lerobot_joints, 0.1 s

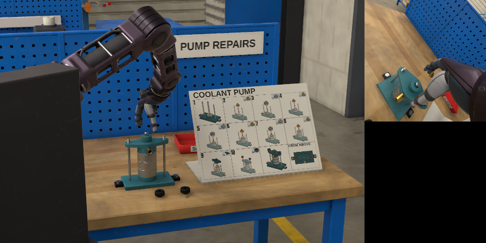R joints 27 125 -83 90 8 29 96, 216 -613 189, 1 0 -100, 98 -18 1, 75, tips 13 -5 105, 20 83 106, 6 83 105, -8 34 55, -18 33 49. Torso joints 675. Base. Camera -1010 488 712, 67 -68 -30, -72 -70 0
{"j1.pos": 27.0, "j2.pos": 125.5, "j3.pos": -83.1, "j4.pos": 89.8, "j5.pos": 7.6, "j6.pos": 28.8, "j7.pos": 96.3, "grip.pos": 93, "thumb_x.pos": 12.5, "thumb_y.pos": -4.5, "thumb_z.pos": 104.6, "index_x.pos": 19.8, "index_y.pos": 82.7, "index_z.pos": 105.5, "middle_x.pos": 5.6, "middle_y.pos": 83.2, "middle_z.pos": 105.3, "ring_x.pos": -8.4, "ring_y.pos": 33.6, "ring_z.pos": 55.2, "little_x.pos": -18.2, "little_y.pos": 33.1, "little_z.pos": 49.4, "t1.pos": 674.8, "forward.pos": 0.0, "left.pos": 0.0, "turn_left.pos": 0.0}

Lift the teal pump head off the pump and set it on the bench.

{"j1.pos": 28.3, "j2.pos": 123.7, "j3.pos": -84.6, "j4.pos": 89.6, "j5.pos": 7.8, "j6.pos": 27.5, "j7.pos": 95.0, "grip.pos": 93, "thumb_x.pos": 12.9, "thumb_y.pos": -4.7, "thumb_z.pos": 104.2, "index_x.pos": 19.8, "index_y.pos": 82.8, "index_z.pos": 105.5, "middle_x.pos": 5.6, "middle_y.pos": 83.3, "middle_z.pos": 105.3, "ring_x.pos": -8.5, "ring_y.pos": 33.5, "ring_z.pos": 55.2, "little_x.pos": -17.9, "little_y.pos": 33.1, "little_z.pos": 49.2, "t1.pos": 674.8, "forward.pos": 0.0, "left.pos": -0.1, "turn_left.pos": 0.0}
